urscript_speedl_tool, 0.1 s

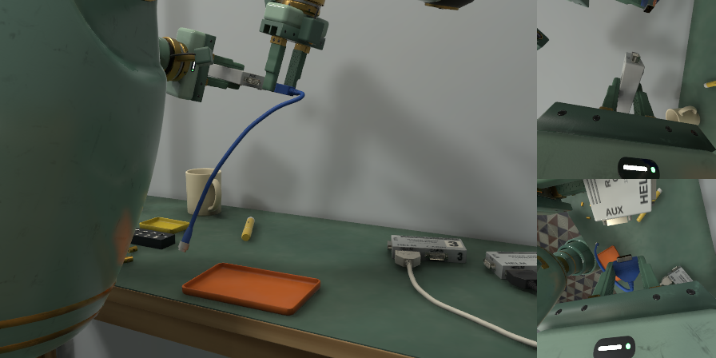R 19 20 903, -26 97 3, 66 16 73, 39. L -62 4 985, 71 18 68, -24 97 0, 23. Camera 311, 0 19 98, 100 0 0

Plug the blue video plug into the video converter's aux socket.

speedl(in_tool([0.086, 0.003, 0.010, 0.00, 0.04, 0.23]), a=5) # right
rq_move(187) # right
speedl(in_tool([0.000, 0.000, 0.000, 0.00, 0.00, 0.00]), a=5) # left
rq_move(255) # left
